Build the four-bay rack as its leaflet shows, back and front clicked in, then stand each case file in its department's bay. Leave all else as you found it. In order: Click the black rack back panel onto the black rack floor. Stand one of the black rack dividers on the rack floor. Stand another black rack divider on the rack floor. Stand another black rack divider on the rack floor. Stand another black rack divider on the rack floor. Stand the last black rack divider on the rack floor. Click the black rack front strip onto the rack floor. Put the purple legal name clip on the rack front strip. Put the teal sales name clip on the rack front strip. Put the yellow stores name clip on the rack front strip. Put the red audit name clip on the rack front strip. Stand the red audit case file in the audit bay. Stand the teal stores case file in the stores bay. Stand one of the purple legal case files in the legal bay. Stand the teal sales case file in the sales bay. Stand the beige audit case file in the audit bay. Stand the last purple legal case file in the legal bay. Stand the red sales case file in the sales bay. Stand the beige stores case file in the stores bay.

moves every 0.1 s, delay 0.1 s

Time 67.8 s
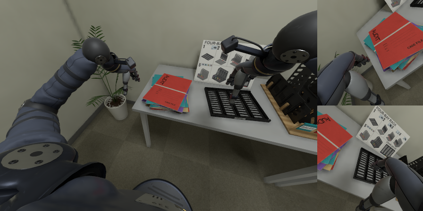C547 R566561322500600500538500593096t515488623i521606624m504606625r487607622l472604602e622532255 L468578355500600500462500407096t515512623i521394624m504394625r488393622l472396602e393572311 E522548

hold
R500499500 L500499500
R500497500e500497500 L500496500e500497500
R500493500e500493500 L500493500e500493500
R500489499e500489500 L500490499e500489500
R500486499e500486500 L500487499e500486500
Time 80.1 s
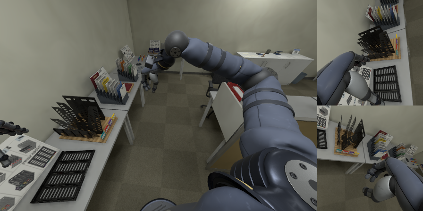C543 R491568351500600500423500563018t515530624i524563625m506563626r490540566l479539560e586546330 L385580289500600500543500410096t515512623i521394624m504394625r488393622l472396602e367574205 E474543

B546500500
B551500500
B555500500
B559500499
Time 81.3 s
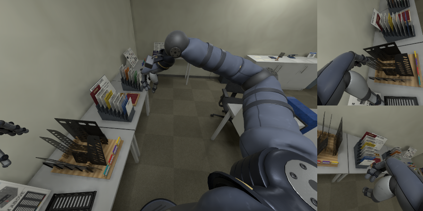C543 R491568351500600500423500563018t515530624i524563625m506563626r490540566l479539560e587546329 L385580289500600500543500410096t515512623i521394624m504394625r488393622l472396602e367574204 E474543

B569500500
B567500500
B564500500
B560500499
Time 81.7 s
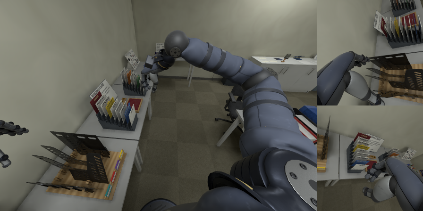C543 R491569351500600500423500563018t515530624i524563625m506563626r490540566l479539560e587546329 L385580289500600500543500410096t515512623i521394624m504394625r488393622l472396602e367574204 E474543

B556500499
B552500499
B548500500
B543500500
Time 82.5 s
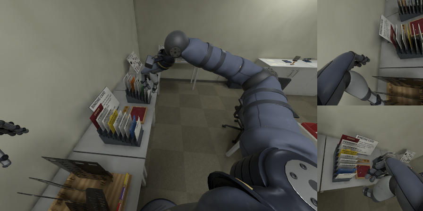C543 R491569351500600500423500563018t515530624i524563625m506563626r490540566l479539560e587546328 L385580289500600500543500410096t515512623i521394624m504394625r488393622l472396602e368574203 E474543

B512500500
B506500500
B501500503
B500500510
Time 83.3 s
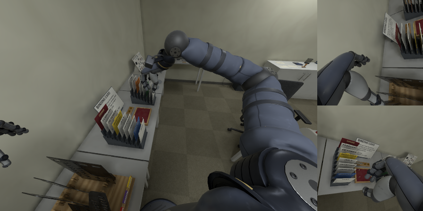C543 R491568351500600500423500563018t515530624i524563625m506563626r490540566l479539560e586546329 L385580289500600500543500410096t515512623i521394624m504394625r488393622l472396602e367574204 E474543

B500500555
R500499498 B500500562
L500499498 B500500567
R499499499 B500500571
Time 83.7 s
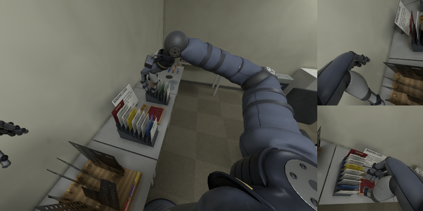C543 R491568351500600500423500563018t515530624i524563625m506563626r490540566l479539560e586546329 L385580289500600500543500410096t515512623i521394624m504394625r488393622l472396602e367574204 E474543

B500500575
B500500579
B500500580
R500500499500499500500 L500500499 B500500580
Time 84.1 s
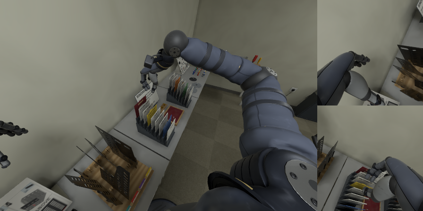C543 R491568351500600500423500563018t515530624i524563625m506563626r490540566l479539560e586546329 L385580288500600500543500410096t515512623i521394624m504394625r488393622l472396602e367574203 E474543

B500500580
B500500579
B500500575
B500500570
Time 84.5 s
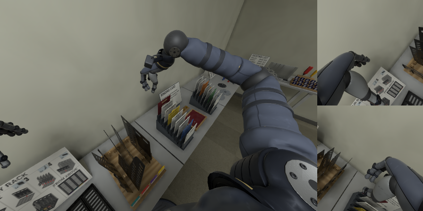C543 R491568351500600500422500563018t515530624i524563625m506563626r490540566l479539560e586546329 L385580289500600500543500410096t515512623i521394624m504394625r488393622l472396602e367574203 E474543

B500500565
B500500560
B500500553
R502500500 B500500545
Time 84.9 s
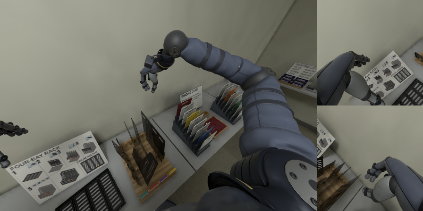C543 R491568351500600500422500563018t515530624i524563625m506563626r490540566l479539560e586546329 L385580289500600500543500410096t515512623i521394624m504394625r488393622l472396602e367574203 E474543

B500500536
L501500501 B500500527
R502500500500501500500 B500500518
L502499501 B500500509
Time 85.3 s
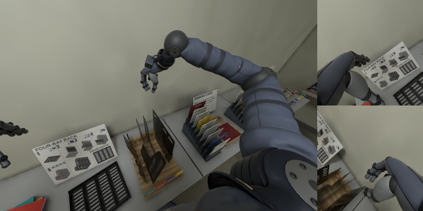C543 R491568351500600500422500563018t515530624i524563625m506563626r490540566l479539560e587546329 L385580289500600500543500410096t515512623i521394624m504394625r488393622l472396602e367574204 E474543

L502499501
hold
hold
hold
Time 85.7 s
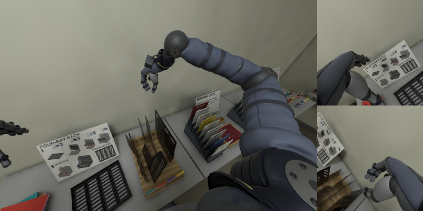C543 R491568351500600500423500563018t515530624i524563625m506563626r490540566l479539560e586546329 L385580289500600500543500410096t515512623i521394624m504394625r488393622l472396602e367574204 E474543

R500499500
hold
L500500500
hold
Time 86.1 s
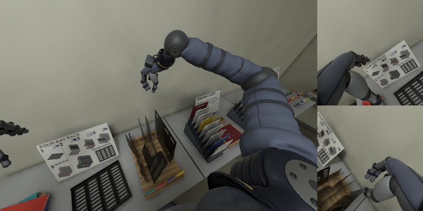C543 R491568351500600500423500563018t515530624i524563625m506563626r490540566l479539560e587546329 L385580289500600500543500410096t515512623i521394624m504394625r488393622l472396602e367574204 E474543

hold
R503513502501494500500
R507527504502487500500
R511542506502480501500
R514551508503475501500
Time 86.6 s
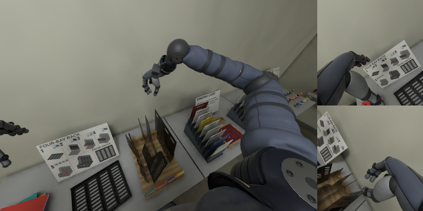C543 R493576352500600502415499552018t515530624i524563625m506563626r490540566l479539560e590549328 L385580289500600500543500410096t515512623i521394624m504394625r488393622l472396602e368574204 E474543

R515556509503473501500
R515557509503473502500
R514556509503473502500
R514555509503473502500e504516495
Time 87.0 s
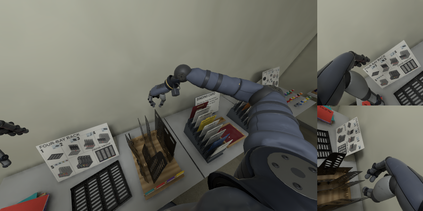C543 R499601356497600505401496514018t515530624i524563625m506563626r490540566l479539560e597560322 L385580289500600500543500410096t515512623i521394624m504394625r488393622l472396602e367574204 E474543

R514557509503472502500
R514558509503472503500
R513554508503474503500
R511546508503478502500
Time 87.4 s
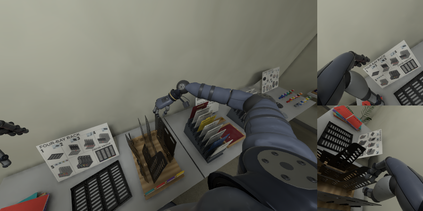C543 R505626360490599506404492473018t515530624i524563625m506563626r490540566l479539560e597568322 L385580289500600500543500410096t515512623i521394624m504394625r488393622l472396602e367574204 E474543

R507537505502486501500
R503528501501493500500
R501515500
hold
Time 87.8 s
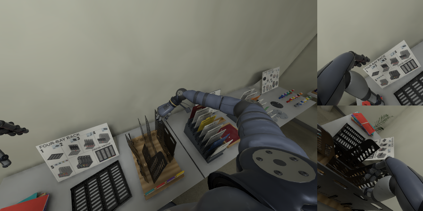C543 R508641362488599506411492456018t515530624i524563625m506563626r490540566l479539560e592576322 L385580289500600500543500410096t515512623i521394624m504394625r488393622l472396602e367574204 E474543

hold
hold
R504501495
R507503489500500501500e510495495
R508503487
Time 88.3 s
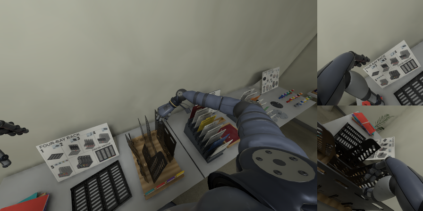C543 R509641361488599507411492456018t515530624i524563625m506563626r490540566l479539560e592577322 L385580289500600500543500410096t515512623i521394624m504394625r488393622l472396602e367574204 E474543

R509503487
R509504487
R508503488
R508503488
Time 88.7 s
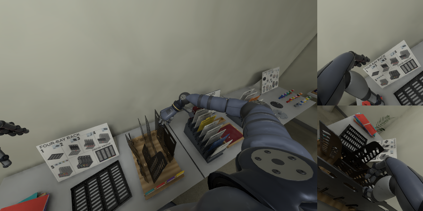C543 R512643356487599507411491456018t515530624i524563625m506563626r490540566l479539560e597575319 L385580289500600500543500410096t515512623i521394624m504394625r488393622l472396602e367574204 E474543

R508505489
R506509492500500501500
R502514495
R500518498
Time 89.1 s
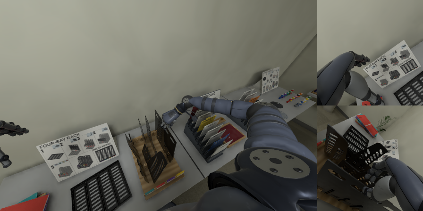C543 R515646351487599507411491456018t515530624i524563625m506563626r490540566l479539560e601575316 L385580289500600500543500410096t515512623i521394624m504394625r488393622l472396602e367574204 E474543

R500518500
R500511501
hold
hold
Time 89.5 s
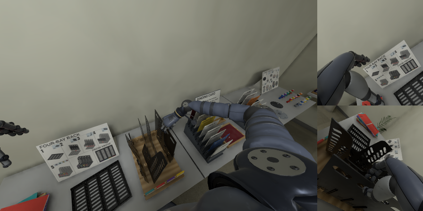C543 R515652351486599506411490456018t515530624i524563625m506563626r490540566l479539560e600578316 L385580289500600500543500410096t515512623i521394624m504394625r488393622l472396602e367574204 E474543

Rt500504500i500496500m500495500
Rt500505500i500495500
Rt500505500i500495500m500494500
Rt500505500i500495500m500494500
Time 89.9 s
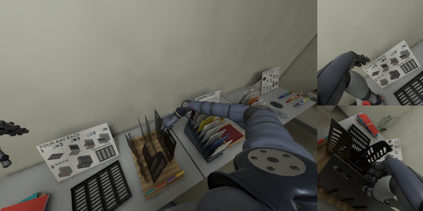C543 R515652351486599507411491456013t515532624i524560625m506560626r490540566l479539560e599578316 L385580289500600500543500410096t515512623i521394624m504394625r488393622l472396602e367574204 E474543

Rt500505500i500495500m500494500
Rt500505500i500495500m500494500
Rt500505500i500494500
Rt500508497i499496498m500496497r500500499
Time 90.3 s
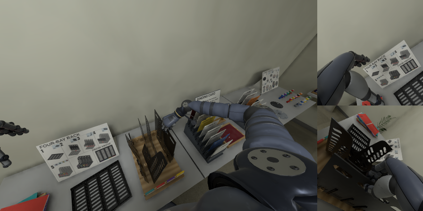C543 R515652351486599507411491456001t515537625i524555626m506554626r490540566l479539560e599578316 L385580289500600500543500410096t515512623i521394624m504394625r488393622l472396602e367574204 E474543

Rt503525488i497489494m499488492r500500497l500501498
Rt506539477i495482490m498481487l501500497
Rt507542473i495480489m498479486r500500497l501500497
Rt506540474r500500497l501501497
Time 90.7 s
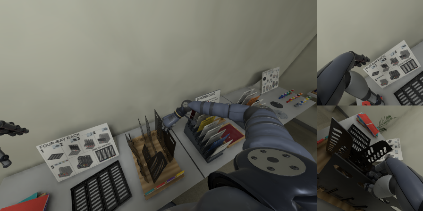C543 R515652351486599506411491456000t515540624i523553625m506552625r490540564l479539558e599578316 L385580289500600500543500410096t515512623i521394624m504394625r488393622l472396602e367574204 E474543

Rt506540475i496479489m498478486r500500497l501500497
Rr500500497l500500498
Rr500500497l500500498
hold
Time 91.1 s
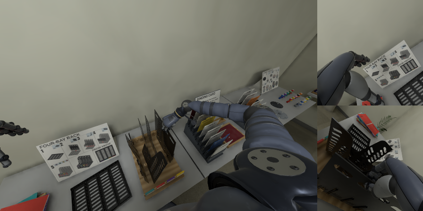C543 R515652351486599506411490456000t515541623i523552625m506552625r490540560l479539554e599578316 L385580289500600500543500410096t515512623i521394624m504394625r488393622l472396602e367574204 E474543

Rr500501497l500501498
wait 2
Rr499501499l500501499
R500498499
hold
Rr500501499l500501499
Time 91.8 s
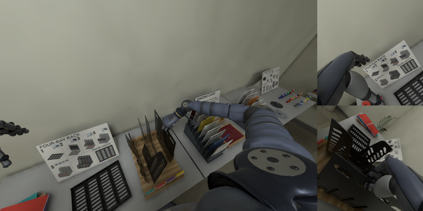C543 R515652350486599506411490456000t515541623i523552625m506552625r490541557l478541552e599578316 L385580289500600500543500410096t515512623i521394624m504394625r488393622l472396602e367574204 E474543

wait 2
R500488500
R500477500
R501472500
R501471499
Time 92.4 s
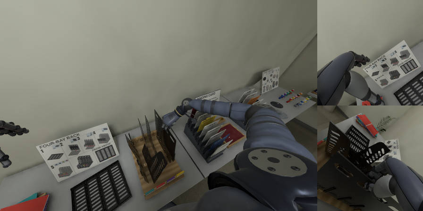C543 R515647350486599506411490456000t515541623i523552625m506552625r490542556l478542551e601576316 L385580289500600500543500410096t515512623i521394624m504394625r488393622l472396602e367574204 E474543

R501470498
R502468498e507484499
R505463495501500500500
R507455493502500501500
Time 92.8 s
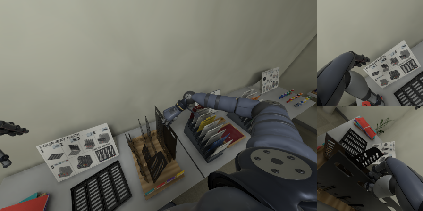C543 R516634350486599506411491456000t515541623i523553625m506552625r490542556l478542551e604570315 L385580289500600500543500410096t515512623i521394624m504394625r488393622l472396602e367574204 E474543

R509451490502500501500
R509449490502500501500
R509449490502500501500
R509449490502500501500
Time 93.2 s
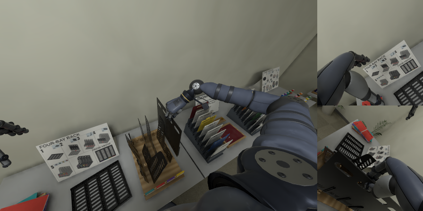C543 R519614347485598509411491456000t515541623i523553625m506552625r490542556l478542551e610562310 L385580289500600500543500410096t515512623i521394624m504394625r488393622l472396602e367574204 E474543

R509449491502500501500
R508449491502500501500
R509449491502500501500
R507451490502501501500
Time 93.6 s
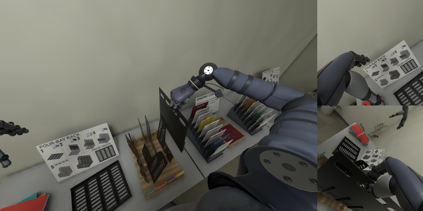C543 R523591343484598513411491456000t515541623i523553625m506552625r490542556l478542551e615557305 L385580289500600500543500410096t515512623i521394624m504394625r488393622l472396602e367574204 E474543

R498459491501504500500
R487469493500508500500i496480490m498478485r500501500
R475479495500513500500e490496513
R467486495499517499500e486496518
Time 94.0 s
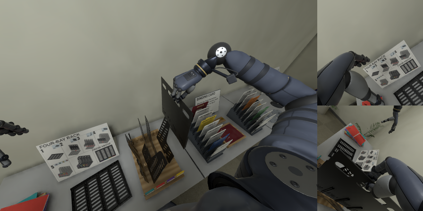C543 R522574339484598515408491462000t515541623i523553625m506552625r490542556l478542551e614554306 L385580289500600500543500410096t515512623i521394624m504394625r488393622l472396602e367574204 E474543

R464488495499518499500e482497522
R464488495499518499500e477498524
R465487494499518499500e474495524
R466487494499518500500e470491524
